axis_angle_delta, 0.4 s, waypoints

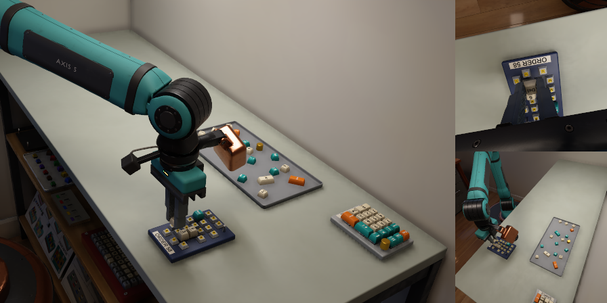R 461 -481 65, 0 0 -100, -13 99 0, 17. Camera 138 -1164 658, 45 73 -51, 87 -48 8

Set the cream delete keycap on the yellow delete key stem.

position: -0.6 -0.7 -0.5; rotation: -0.06 -0.12 -0.99 2.1; gripper: 0.0
